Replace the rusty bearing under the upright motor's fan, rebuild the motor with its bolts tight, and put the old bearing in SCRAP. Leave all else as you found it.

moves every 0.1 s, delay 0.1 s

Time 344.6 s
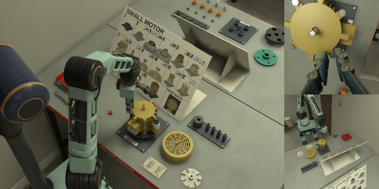C552 R491822484501600500490500401016e461697421

R500500500500442500500
R501500501500442500500
R501500500499441500500
R501500500500441500500
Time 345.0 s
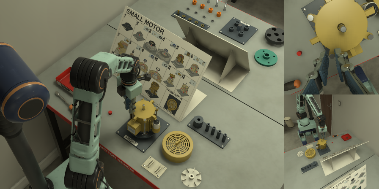C552 R491822484500600500577500437016e466697419

R500500500500442500500
R500500500500441500500
R500500501500442500500
R500500500500443500500
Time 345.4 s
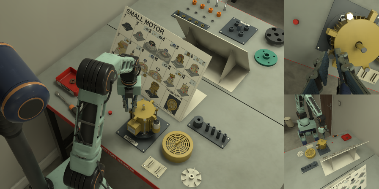C552 R491822484500600500600500508016e470697418

R500500500500442500500
R500500500499441500500
R500500500500443500500e506501499
R500500500500441500500
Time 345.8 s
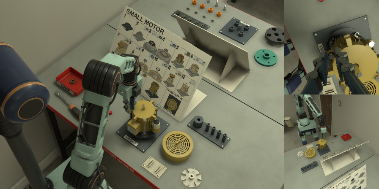C552 R491822484500600500559500581016e474697417

R500499500500441500500
R501499500500441500500
R500500500500442500500
R499500500500446500484
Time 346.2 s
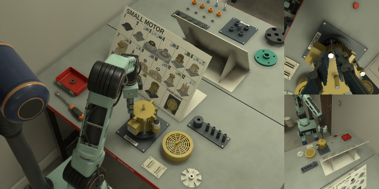C552 R491822484500600500475500597016e477697415

R500500500500466500500
hold
R500500501500498500500
hold
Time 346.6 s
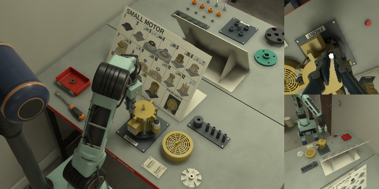C552 R491822484500600500439500579009e480698415

hold
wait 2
R500500501500525500500
R500500501500549500500
R500500501500557500500
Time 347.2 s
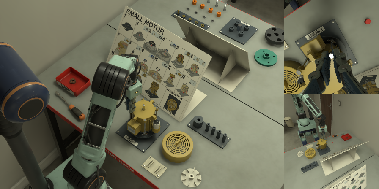C552 R491822484500600500450500587009e480698415

R499500501500558500500
R499500501500559500500
R499500501500558500500
R499500501500558500500
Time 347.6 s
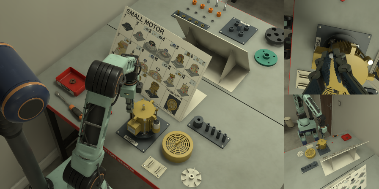C552 R491822484499600499534501594009e475697416

R500500502501559500500
R500500502500559500500
R500500502500559500500
R500500502500559499500
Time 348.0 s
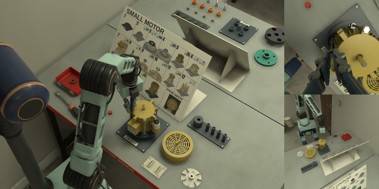C552 R491822484499600500593501535009e471697418

R500500502501558499500
R500500502501559500500
R500500502501558500500
R501500502501559500500
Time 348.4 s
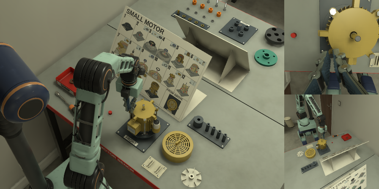C552 R491822484500600500587500451009e467697419

R501500502501559500500e487501504
R501500502500558499500
R501500502500558499500
R501500501501560500500
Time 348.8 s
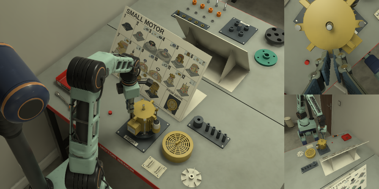C552 R491822484500600500519500402009e462697421

R501500501501560500500
R501500501500558499500
R501500501500559499500
R501500501500558500500
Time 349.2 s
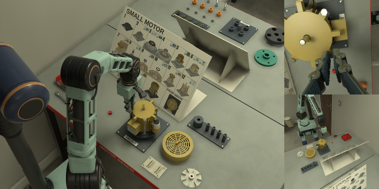C552 R491822484500600500436500423009e458698422

R501500501500555500510
R501500500500535499507
R500500500
hold
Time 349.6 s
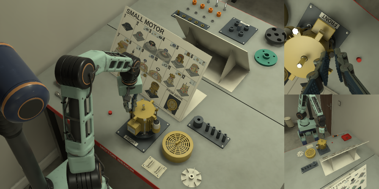C552 R491822485501600500401501484016e454699424

R500500500500500500500
hold
hold
R500500500500476500500
R500500500500451500500
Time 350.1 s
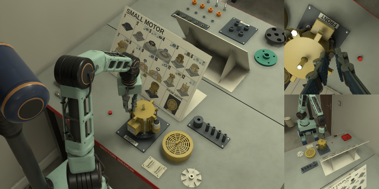C552 R491822484501600500402501481016e454699424

R501500499500443500500
R500500499500442500500
R499500500500442500500
R500500500500442500500
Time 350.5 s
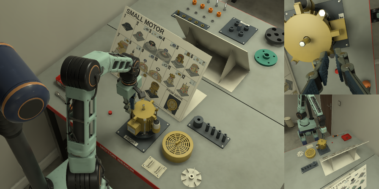C552 R491822484501600500450501414016e459698422

R500500500500442500500
R500499500500442500500
R500499500499443500500
R500500500499441500500
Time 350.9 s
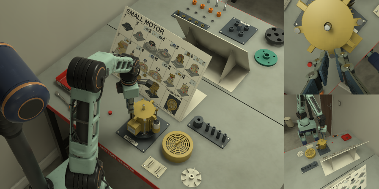C552 R491822484501600500532500405016e463697420

R500501500500441500500
R500500500500442500500
R500499500500442500500
R500500500500442500500
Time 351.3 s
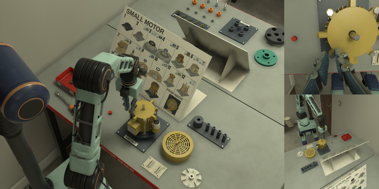C552 R491822484500600500593500465016e467697418

R500500500499442500500
R500500500499441500500
R500500501500441500500
R500500500500442500500
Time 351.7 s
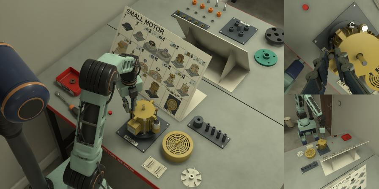C552 R491822484500600500587500549016e471697417

R500500500500442500500
R500500500500442500500
R500500500500441500500
R500500500499442500500
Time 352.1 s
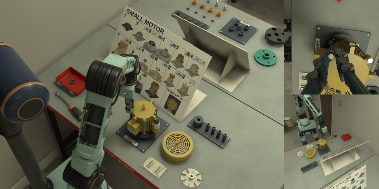C552 R491822484500600500520500598016e476697416

R500500500499441500500e509501499
R501500500500446500484
R500500499500467500500
R500500499500488500500
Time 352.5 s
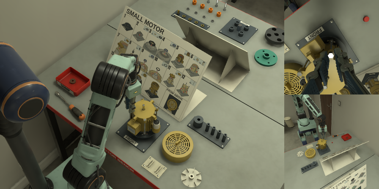C552 R491822484500600500442500582012e480698415

hold
R500500501
hold
hold
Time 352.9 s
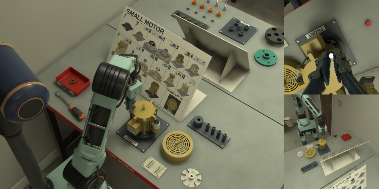C552 R491822484500600499439500579009e480698415

hold
R500500501500524500500
R500500501501548500500
R500500501501557500500
R500500501500559500500
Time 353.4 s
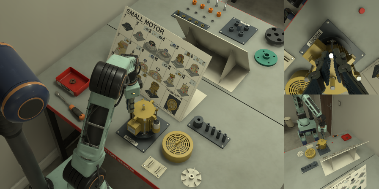C552 R491822484500600500479500598009e479698415

R500500501500560500500
R500500501501559500500
R500500501501559500500
R500500501500558500500
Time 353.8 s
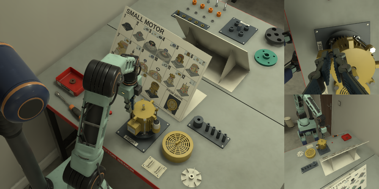C552 R491822484500600500571500571009e473697417

R500500502500558500500
R500500502500558500500
R500500502500558500500
R500500502500558500500
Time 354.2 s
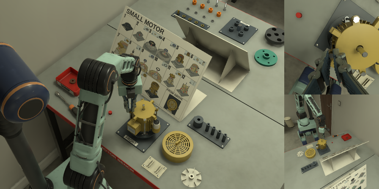C552 R491822484499600500600501493009e470697418

R500500502501559499500
R500500502501558499500e486500503
R500500502501558500500
R501500502500558500500
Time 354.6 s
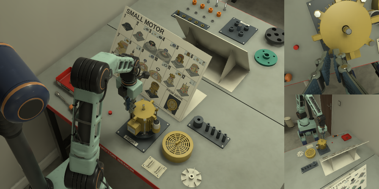C552 R491822484500600500567500426009e466697419

R501500501500560500500
R501500501501559500500
R501500501500559499500
R501500501500558499500
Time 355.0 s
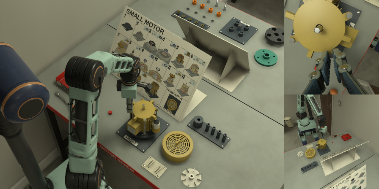C552 R491822484500600500486500401009e462697421

R501500501500559499500
R501500501501558499500
R501500501501558499500
R501500501500555500510
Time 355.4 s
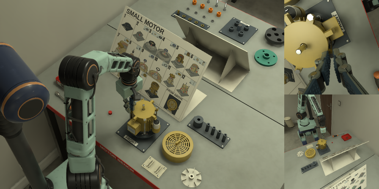C552 R491822484501600500415500447009e457698423

R500500501500534500507
R500500500
R500500499500502499500
hold
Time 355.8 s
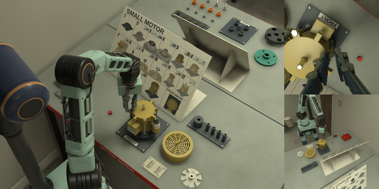C552 R491822484501600500401501486016e454698424

hold
R500500500500475500500
R500500500500451500500
R500500499500442500500
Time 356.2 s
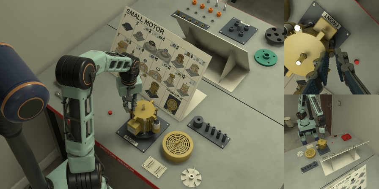C552 R491822484501600500407501463016e455698423

R500500500500441500500
R500500500500442500500
R500500500500442500500
R500500500499442500500
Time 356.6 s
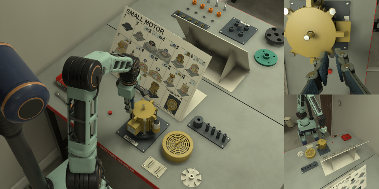C552 R491822484501600500468501405016e460697421

R500500500499441500500
R500500500500443500500
R500500500500441501500
R500500500500442500500
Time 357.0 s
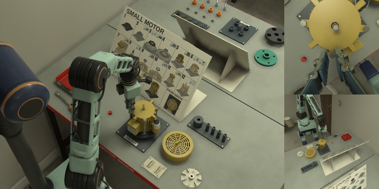C552 R491822484501600500552500415016e464697420

R501500500500441500500
R500499500500442500500
R500500500500442500500
R500500500500442500500
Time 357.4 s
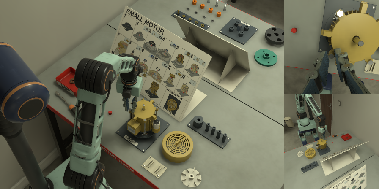C552 R491822484500600500599500486016e469697418

R500500500500442500500
R500500500500442500500
R500500500499441500500e506501499
R500500500499441500500
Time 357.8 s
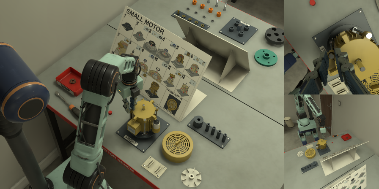C552 R491822484500600500575500566016e473697417

R499500500500441500500
R500500500500443500500
R501500500500442500500
R500500500500442500500
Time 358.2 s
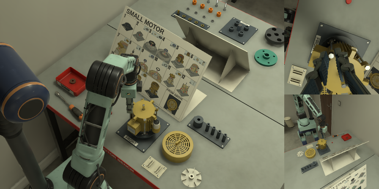C552 R491822484500600500497500600016e476697416

R500500500500446500484
R500500500500466500500
R500500500500487500500
hold
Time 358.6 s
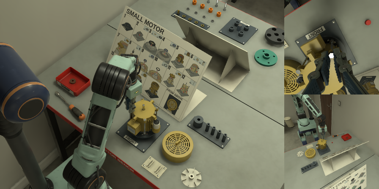C552 R491822484500600500439500579010e480698415

hold
hold
hold
hold
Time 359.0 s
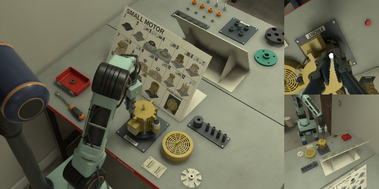C552 R491822484500600500439500579009e480698415

R500500501500524500500
R500500501500548500500
R500500501500558500500
R500500501501558500500
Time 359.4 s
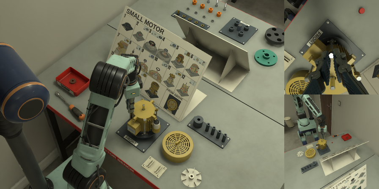C552 R491822484500600499479501598009e479698415

R500500501501559500500
R500500501500559500500
R500500501500559500500
R500500501500559500500
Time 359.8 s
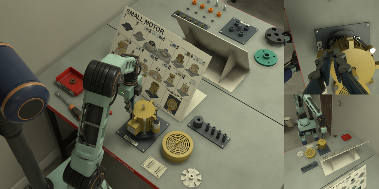C552 R491822484499600500562501579009e474697416

R500500501500559500500
R500500502500559500500
R500500502500559500500
R500500502500559499500
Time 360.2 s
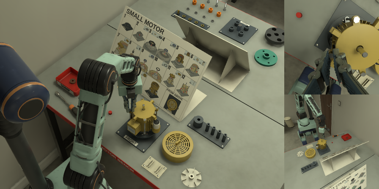C552 R491822484499600500600501503009e470697418

R500500502501558499500
R500500502501558500500e487499504
R500500502501558500500
R501500501500559500500
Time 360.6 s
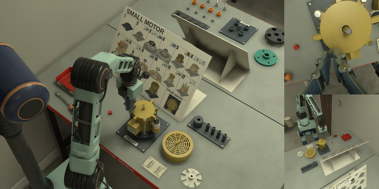C552 R491822484500600500567500426009e466697419

R501500501500559500500
R501500501500558499500
R501500501500558499500
R501500501500559499500
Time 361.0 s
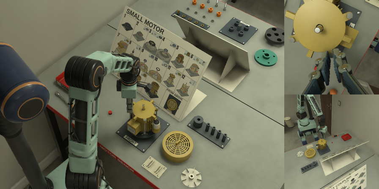C552 R491822484500600500486500401009e461697421

R501500501500559500500
R501500501501559500500
R501500501500559499500
R500500501500554499510
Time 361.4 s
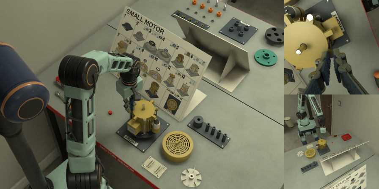C552 R491822484500600500410500457009e456698423

R500500501500534499507
hold
R500500499500502500500
hold
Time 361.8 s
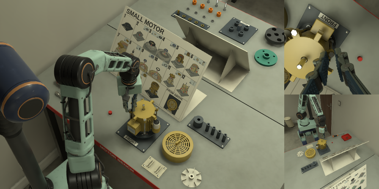C552 R491822485501600500401501486016e454698424

hold
hold
R500500500500475500500
R500500500500451500500
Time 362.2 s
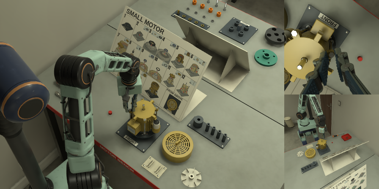C552 R491822484501600500402501482016e454698424

R501500500500443500500
R500500500500442500500
R500500500500442500500
R500500500500441500500
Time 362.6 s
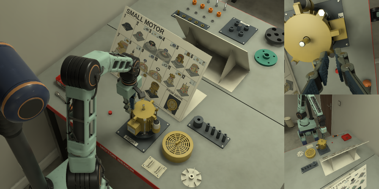C552 R491822484501600500449500414016e459697422

R500500500500441500500
R500500500500441500500
R500500500500441500500
R500500500500442500500
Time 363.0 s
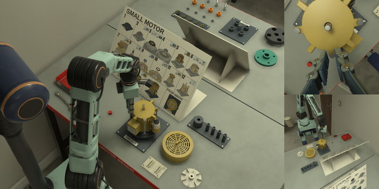C552 R491822484501600500533500405016e463697420

R500500500500441500500
R500500500500442500500
R500500500499443500500
R500500500499441500500
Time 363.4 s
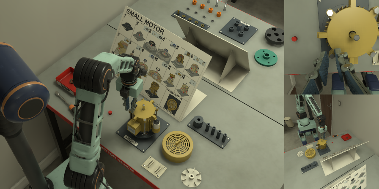C552 R491822484500600500594500465016e468697419

R500500500500442500500
R500500500500442500500
R500500500500442500500
R500500500500442500500
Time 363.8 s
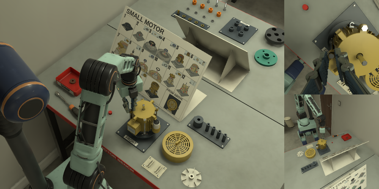C552 R491822484500600500587500549016e472697417

R500500500500442500500
R500500500500441500500e507501498
R500500500500443500500
R500500500500441500500
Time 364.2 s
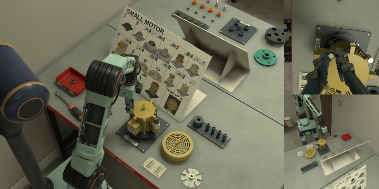C552 R491822484500600500509500600016e476697416

R500500500500441500500
R500500500500445500484
R500500500500465500500
hold
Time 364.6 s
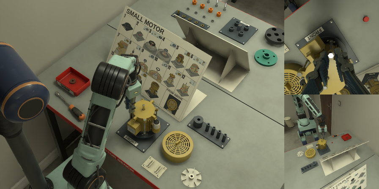C552 R491822484500600500442500581012e480698415

R500500501500499500500
hold
hold
hold
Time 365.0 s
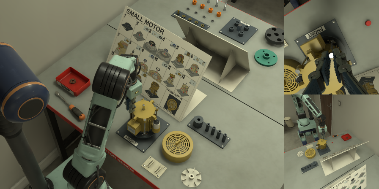C552 R491822484500600500439500579009e481698415

hold
R500500501500524500500
R500500501500548500500
R500500501500557500500
R500500501500558500500
